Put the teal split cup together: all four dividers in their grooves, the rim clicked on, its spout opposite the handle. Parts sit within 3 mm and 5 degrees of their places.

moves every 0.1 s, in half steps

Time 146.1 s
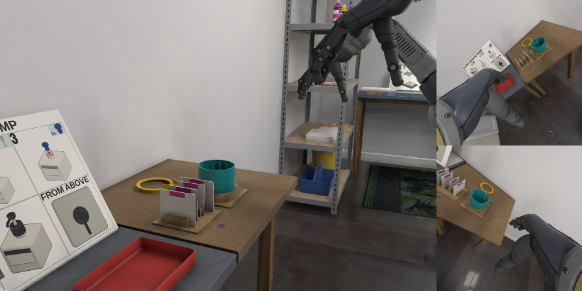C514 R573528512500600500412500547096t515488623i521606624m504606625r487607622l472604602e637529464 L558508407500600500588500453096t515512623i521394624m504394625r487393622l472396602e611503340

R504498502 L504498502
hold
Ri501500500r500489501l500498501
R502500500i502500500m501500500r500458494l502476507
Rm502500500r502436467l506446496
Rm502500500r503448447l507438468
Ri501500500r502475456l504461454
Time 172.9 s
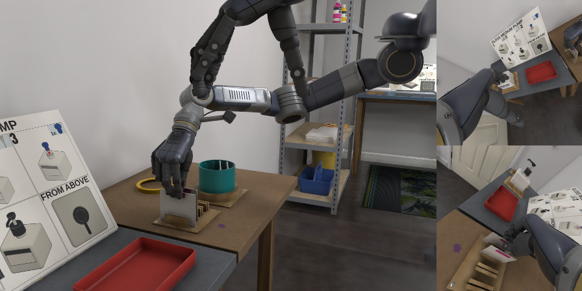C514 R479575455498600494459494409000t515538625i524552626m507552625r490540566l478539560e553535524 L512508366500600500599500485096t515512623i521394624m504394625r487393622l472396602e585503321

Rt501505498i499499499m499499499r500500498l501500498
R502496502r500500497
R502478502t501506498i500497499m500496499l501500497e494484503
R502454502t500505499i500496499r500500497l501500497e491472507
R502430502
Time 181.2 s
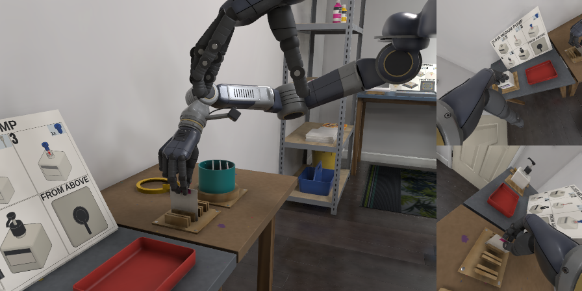C514 R482575461498600494458494409001t515539625i524554626m507556625r490540566l479539559e555534532 L512508366500600500599500485096t515512623i521394624m504394625r487393622l472396602e585503321

Rt500501499i499495499m500495500
R502486502t500503499i499498499m499500500e496488502
R502462502t501508498i499496499m499499499r500500499l500500499e492476505
R502432502i499498499r500500497l500500498e489466505
R502408502i499497499l501500497e484456504
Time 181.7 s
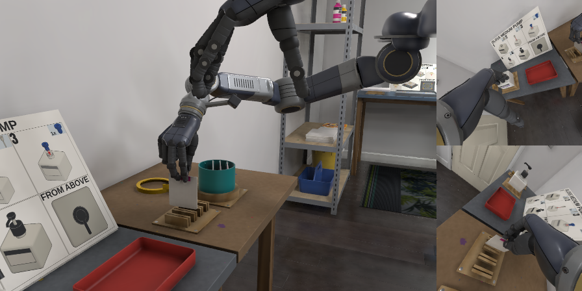C514 R482565461497600494458494409000t515540625i524553626m506555625r490540564l479539558e554530533 L512508366500600500599500485096t515512623i521394624m504394625r487393622l472396602e585503321

R505400511500506500500t501506498m500497499r500500497e489450513
R511408527500520500500i499496499r500500497l501501498
R515432549500536500500l500501498
R519466566498548500500
R522490576498556500500r500501499
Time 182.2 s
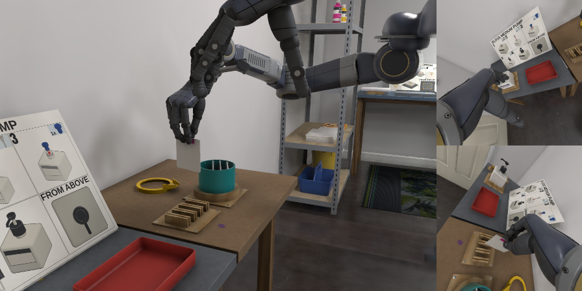C514 R485547473495600495433493426000t515540625i524553626m506554625r490540561l479540555e558521543 L512508366500600500599500485096t515512623i521394624m504394625r487393622l472396602e585503321

R525500580500560500500e551496561
R525500578500560500500e548490553
R524500576500558500500
R524502576500558498500
R524502574500558498500
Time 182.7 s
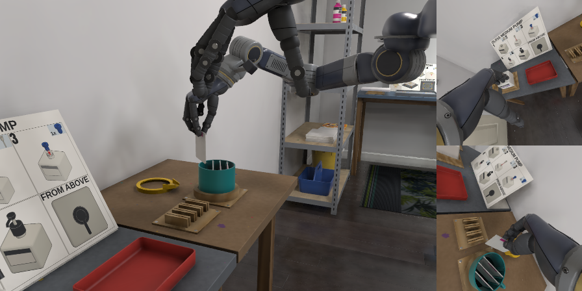C514 R491548494493600498404493473000t515540625i524553626m506554625r490541560l479540555e571521557 L512508366500600500599500485096t515512623i521394624m504394625r487393622l472396602e585503321

R519504564500550500500
R515506547500536500500
R509510527500522500500e511496509
R505512511e504498504
R502508504
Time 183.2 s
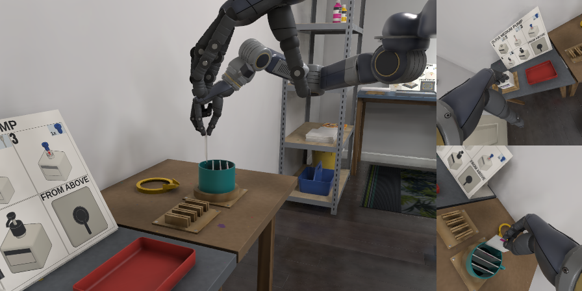C514 R494550503493600499400493497000t515540625i524553626m506554625r490541560l479540555e576521560 L512508366500600500599500485096t515512623i521394624m504394625r487393622l472396602e585503321

R502504500
hold
hold
R504504500498508498500
R504510500496516498500
R504512500
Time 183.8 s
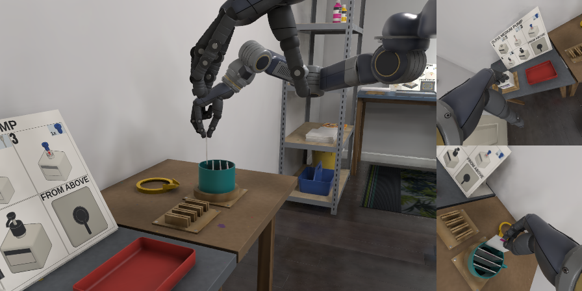C514 R494552503493600498400493503000t515540625i524553626m506554625r490541560l479540555e576522560 L512508366500600500599500485096t515512623i521394624m504394625r487393622l472396602e585503321

R504512502
R502512502
R500512500
R500512500
R500512502
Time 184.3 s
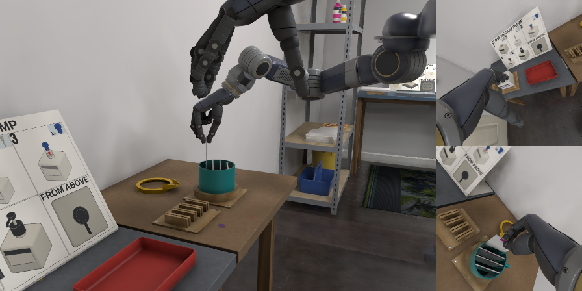C514 R494555502493600498400493504000t515540625i524553626m506554625r490541560l479540555e576525559 L512508366500600500599500485096t515512623i521394624m504394625r487393622l472396602e585503321

R502516502
R502522502
R502532502
R502538502e508518497
R502542500t500506499r499501499e508518497
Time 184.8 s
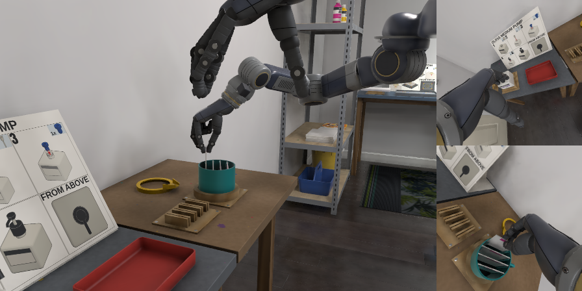C514 R494563503494600498400494504000t515540625i524553626m506554625r490541560l479540555e578529559 L512508366500600500599500485096t515512623i521394624m504394625r487393622l472396602e585503321

R502542500e508520497
R504536500e508520497
R504528500e506516495
R502518502e504510498
R502512502e502506498
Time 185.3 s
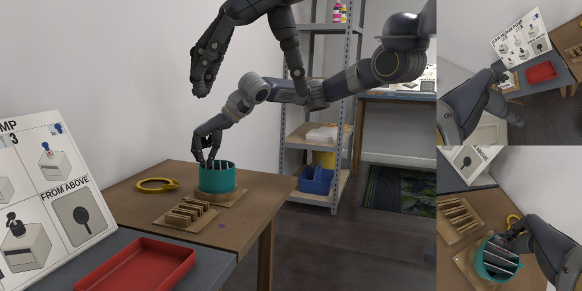C514 R494572503493600498400493504000t514540625i524553626m506554625r490542560l479540555e580533558 L512508366500600500599500485096t515512623i521394624m504394625r487393622l472396602e585503321

hold
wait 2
Rt500503499i500498499m500499499
R502498502t500499500i500499500m500500501
R502494502t500498500i500502500m500502500
R502492500t500497500i500503500m500503500
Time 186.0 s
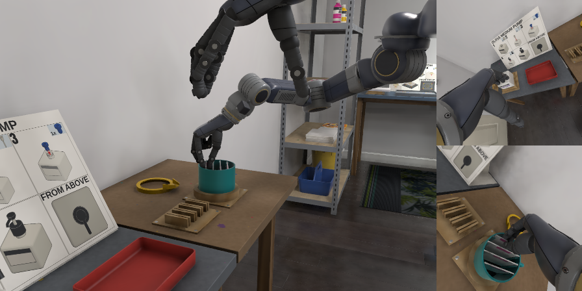C514 R494572503493600498400493504001t514539625i524554626m506555626r490542560l479540555e580533558 L512508366500600500599500485096t515512623i521394624m504394625r487393622l472396602e585503321

R502490500t500496500i500504500m500504500
R502486500t500492500i500508500m500508500r500499502l500500501
R502478500t500490499i499510499m500509500r500498503l500500502
R500474502t501493499i500508499m500506500r500498503
R489474511500492500500r500499503l500500502
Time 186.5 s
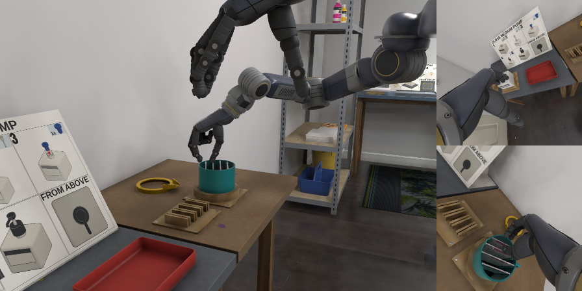C514 R494568503493600498400493504020t514529625i523564625m506565625r490540562l478540556e579531558 L512508366500600500599500485096t515512623i521394624m504394625r487393622l472396602e585503321

R474480521502482498500l500500502
R456490537502470498500r500500502
R441500549502458498500r500500502
R432506558502452498500l501500501
R430508558502450498500r500501501
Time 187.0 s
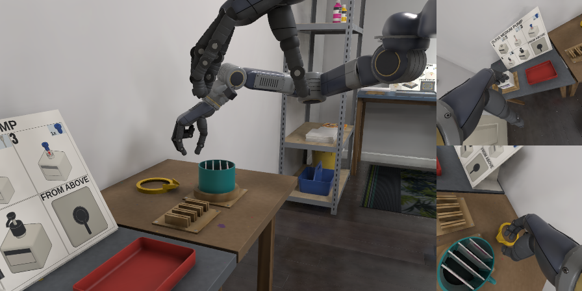C514 R481566513497600499404497473022t515528624i524566625m506565625r490540566l478540558e576527558 L512508366500600500599500485096t515512623i521394624m504394625r487393622l472396602e585503321

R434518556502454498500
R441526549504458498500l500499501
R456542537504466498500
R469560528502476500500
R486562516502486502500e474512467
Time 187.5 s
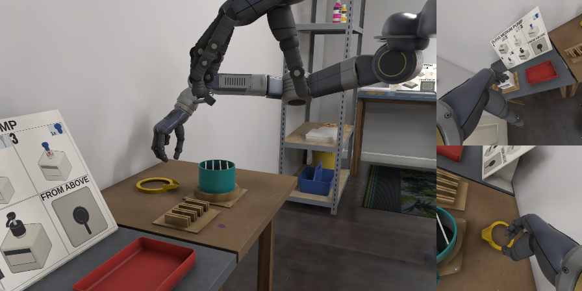C514 R466576525501600499419500441022t515528624i524566625m506565625r490540566l478539560e562527546 L512508366500600500599500485096t515512623i521394624m504394625r487393622l472396602e585503321

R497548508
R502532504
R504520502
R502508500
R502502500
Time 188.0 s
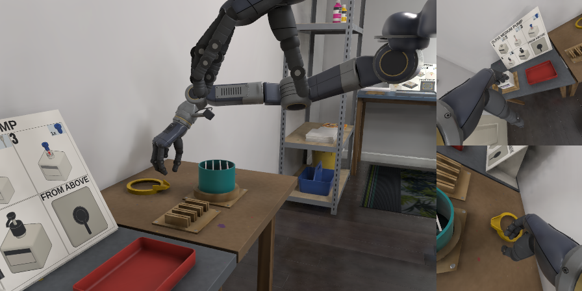C514 R465585526500600500421500439022t515528624i524566625m506565625r490540566l478539560e561529544 L512508366500600500599500485096t515512623i521394624m504394625r487393622l472396602e585503321

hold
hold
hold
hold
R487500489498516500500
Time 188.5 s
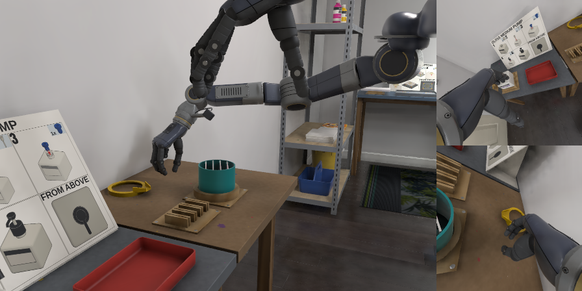C514 R465585526500600500421500439022t515528624i524566625m506565625r490540566l478539560e561529544 L512508366500600500599500485096t515512623i521394624m504394625r487393622l472396602e585503321

R469502477498532500500
R462506470500538500500
R465510474500538500500
R478520480500526500500
R489526491500514500500
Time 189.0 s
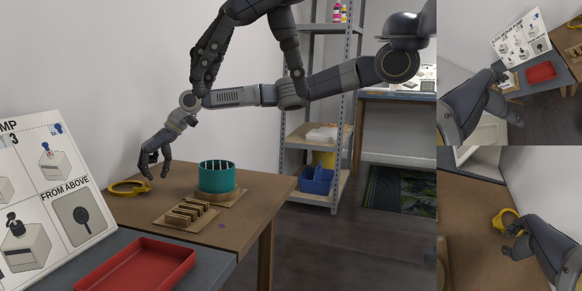C514 R456588519500600499406500466022t515528624i524566625m506565625r490540566l478539560e557529538 L512508366500600500599500485096t515512623i521394624m504394625r487393622l472396602e585503321

R498530498
R502526502
R506520501
Ri500502501
hold
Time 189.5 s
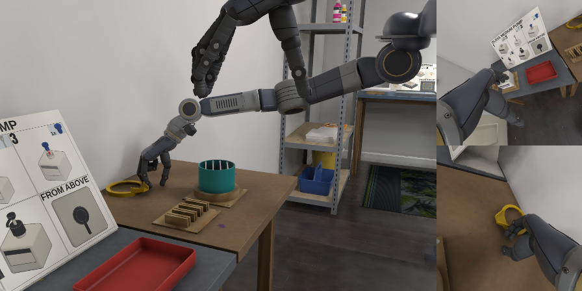C514 R456593519500600499405499468022t515528624i524565625m506564625r490540566l478539560e557531536 L512508366500600500599500485096t515512623i521394624m504394625r487393622l472396602e585503321

hold
hold
R517484506502496500500m500502500e508490521
R529464509502494500500
R533454510500494500500m500501500
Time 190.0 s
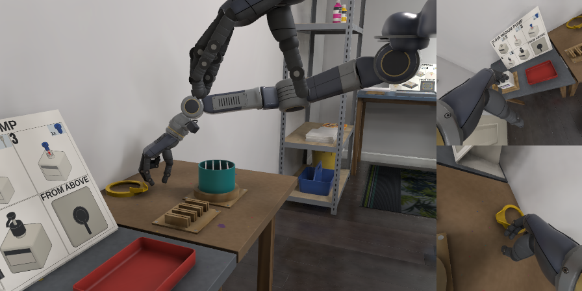C514 R458589519500600500406500466023t515528624i524566626m506566625r490540566l478539560e559530541 L512508366500600500599500485096t515512623i521394624m504394625r487393622l472396602e585503321

R529460509500494498500
R519476504m500499500
hold
R502498500
hold
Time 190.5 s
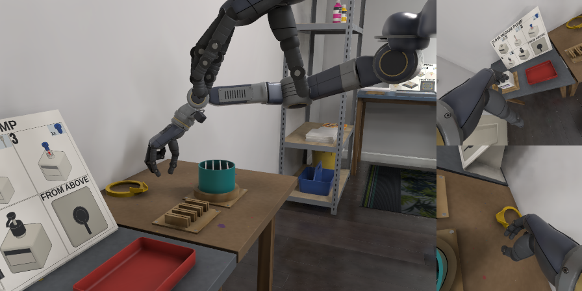C514 R462584520501600500407501463022t515528624i524566626m506565625r490540566l478539560e562529545 L512508366500600500599500485096t515512623i521394624m504394625r487393622l472396602e585503321

hold
hold
B504502500
B514506500
B526511500
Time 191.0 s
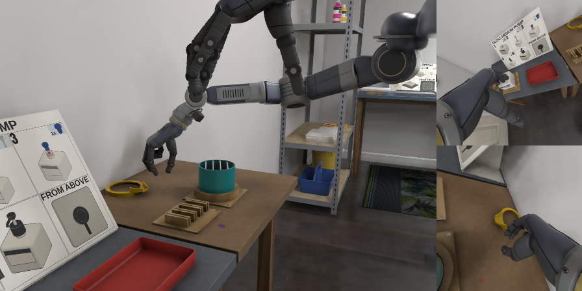C514 R459583520500600500407500463022t515528624i524566626m506565625r490540566l478539560e559528544 L509507365500600500599500485096t515512623i521394624m504394625r487393622l472396602e582503320

B532513500
B530512500
B520508500
hold
hold
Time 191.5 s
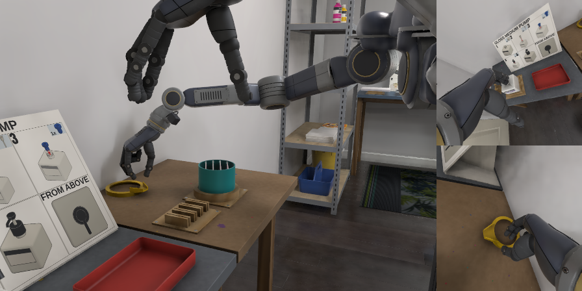C514 R446584516501600500407501463022t515528624i524566626m506565625r490540566l478539560e547528541 L496508362501600500599499485096t515512623i521394624m504394625r487393622l472396602e570503317

hold
hold
hold
hold
hold
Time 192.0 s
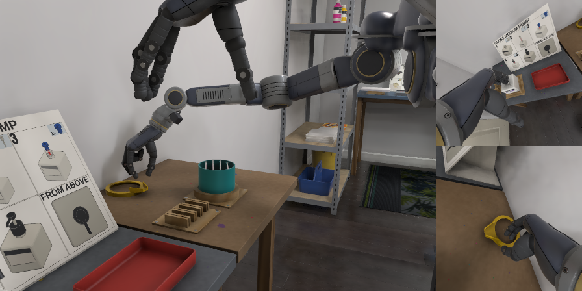C514 R446584516501600500407501463022t515528624i524566626m506565625r490540566l478539560e547528541 L496508362501600500599499485096t515512623i521394624m504394625r487393622l472396602e570503317

hold
hold
hold
R500512500500502500500
R500524498
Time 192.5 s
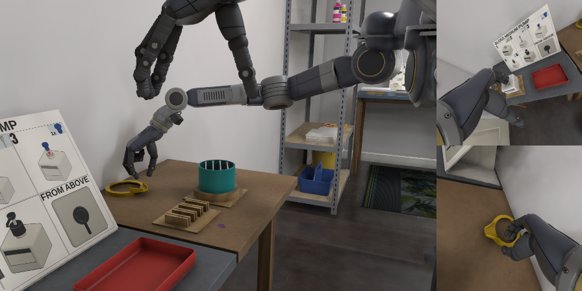C514 R447586517501600500407501464022t515528624i524566626m506565625r490540566l478539560e547529541 L497508362500600500599500485096t515512623i521394624m504394625r487393622l472396602e570503317

R502528500500502502500
R504524500
R504522502
R502520500
R502512500
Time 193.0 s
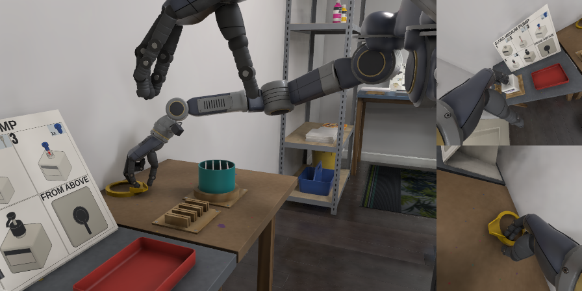C514 R447592516500600500406500465022t515528624i524566626m506565625r490540566l478539560e547532539 L497508362500600500599500485096t515512623i521394624m504394625r487393622l472396602e570503317

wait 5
R502498500
hold
hold
R502498500t500505500i500494500m500495500
hold
Rt500505500i500494500m500495500
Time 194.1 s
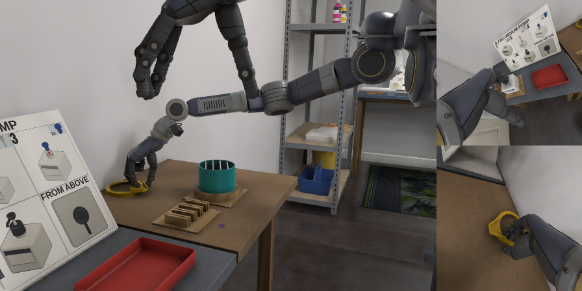C514 R447592516500600500406500465014t515532624i524561626m506561625r490540566l478539560e547533539 L497508362500600500599500485096t515512623i521394624m504394625r487393622l472396602e570503317

Rt500505500i500493500m500495500
Rt500504500i500494500m500495500
Rt500505500m500495500
Rt500502500m500499500
Rt500507498i499495498m500499499r500500499l501500499
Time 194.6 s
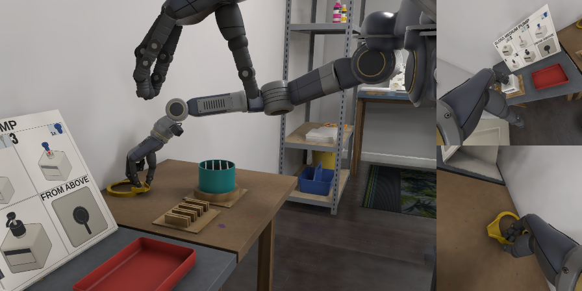C514 R447592516500600500406500465009t515533625i524557627m506557626r490540566l478539560e547533539 L497508362500600500599500485096t515512623i521394624m504394625r487393622l472396602e570503317

Rt501511496i498493497m500497497r500500497l501500497
Rm500496498
R504486500i499495498r500500497
R506466499498502500500r500500497l501501497
R518446498498504500500
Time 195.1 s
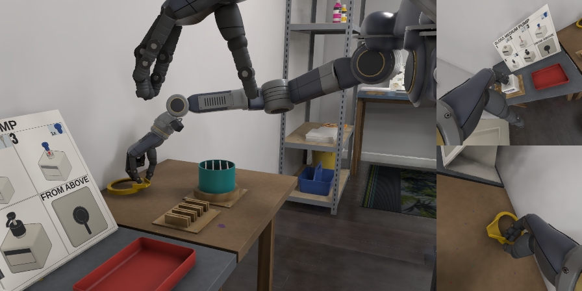C514 R448588516500600500406500466007t515535624i524556626m507557625r490540562l479539556e548532540 L497508362500600500599500485096t515512623i521394624m504394625r487393622l472396602e570503317

R541432491500510500500e529472545
R561428487500514500500i499494498r500500497l500500498e540468556
R569428486500516500500
R573430486500516498500
R573430484498516498500t502509497i498494498r500501498l500501498
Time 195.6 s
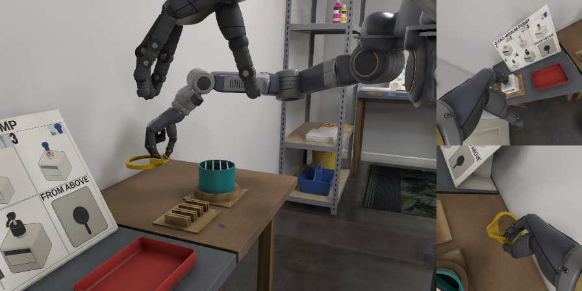C514 R464569512499600500402499479007t515535624i525556626m507557625r490540559l479540553e558524553 L497508362500600500599500485096t515512623i521394624m504394625r487393622l472396602e570503317

R576440480498524498500
R584456475500534498500e529476525
R589474470500542498500m499495498r500501499l500501499e522482518
R593490466500550498500e511492509
R593498466500554498500
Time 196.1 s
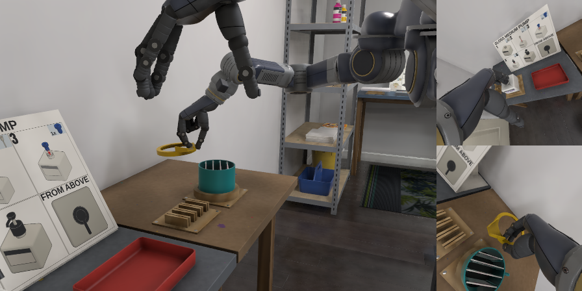C514 R488560504499600500401499516007t515535624i524556626m506557625r490542557l478541551e566520560 L497508362500600500599500485096t515512623i521394624m504394625r487393622l472396602e570503317

R589498468500554496500m500496498r499501499
R583500469499554494500
R577502471499552494500e459506474
R566504477499544494500e461498476
R548508483499532494500e468486481
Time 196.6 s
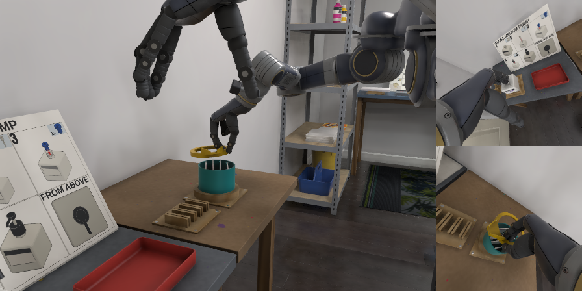C514 R508561497502600498418503558007t515535624i524556626m506557625r490542556l478542551e559521555 L497508362500600500599500485096t515512623i521394624m504394625r487393622l472396602e570503317

R529510491500520496500e479480490
R512512497e490482499
R504510500e496484502
Re496480500
hold
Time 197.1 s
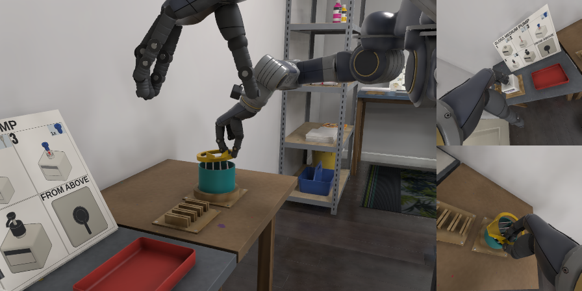C514 R510563496503600498422504563007t515535624i524556626m506557625r490542556l478542551e556516554 L497508362500600500599500485096t515512623i521394624m504394625r487393622l472396602e570503317

hold
hold
R500508502498504502500
R498518502499510506500
R498520500
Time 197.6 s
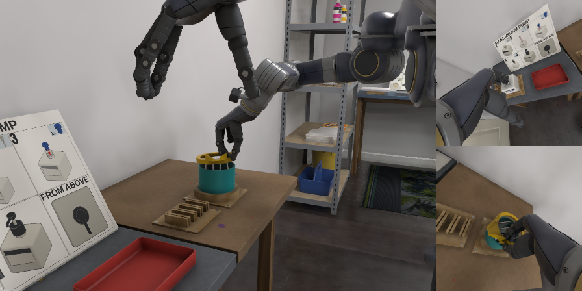C514 R509566496501600497425502566007t515535624i524556626m506557625r490542556l478542551e556517554 L497508362500600500599500485096t515512623i521394624m504394625r487393622l472396602e570503317

R500516500
R504512500
R506508497
R508506497500500502500e498498498
R508508497502500504500
